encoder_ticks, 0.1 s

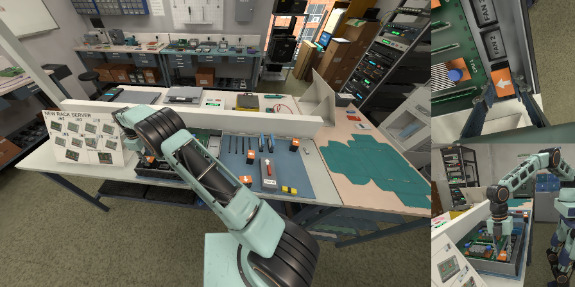R joints -49 63 -4 53 4 64 144, 475 489 71, 0 0 -100, -99 14 0, 37. Torso joints 442. Base. Head -1 47. Camera -5 128 698, 68 -1 -73, -2 -100 0
1486,2765,2003,2650,2094,2781,3687,37,442,0,0,2048,2036,2583

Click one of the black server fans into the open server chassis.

1486,2794,2003,2646,2094,2758,3687,26,440,0,0,2048,2036,2583
